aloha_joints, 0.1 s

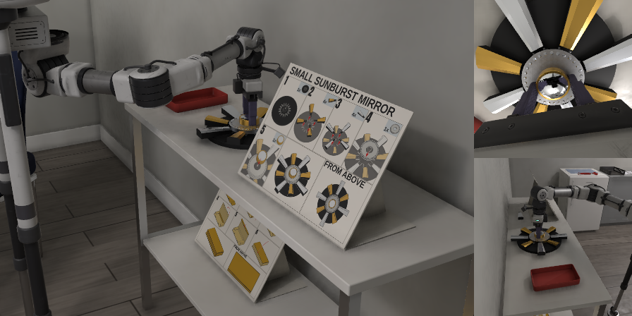R joints 65 93 -82 92 94 -97 -139, 755 -177 48, 0 0 -100, -23 -97 0, 57. Torso joints 516. Base. Camera -85 -1776 698, 41 82 -39, 89 -45 0
[1.138, 1.630, -1.440, 1.614, 1.635, -1.697, -2.424, 0.52, 0.516, 0.000, 0.000, 0.000]

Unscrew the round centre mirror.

[1.136, 1.631, -1.440, 1.614, 1.635, -1.697, -2.419, 0.65, 0.516, 0.000, 0.000, 0.000]
